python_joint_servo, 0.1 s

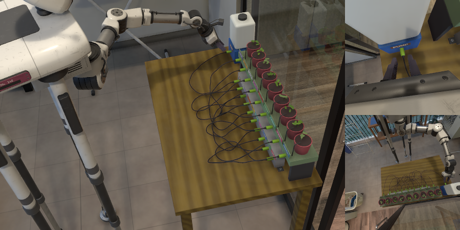R joints -56 91 105 75 -96 -41 2, 932 165 77, 54 -19 -82, -32 -95 1, 29. Torso joints 672. Base. Camera 37 -1233 1335, 27 64 -72, 88 -47 -10
arm.servo_j([-0.980, 1.581, 1.831, 1.302, -1.677, -0.718, 0.032])
arm.gripper.move(0.029)
torso.move(0.672)
base.move(0.000, 0.000, 0.000)

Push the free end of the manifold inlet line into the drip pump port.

arm.servo_j([-1.072, 1.674, 1.823, 1.436, -1.719, -0.734, -0.002])
torso.move(0.670)
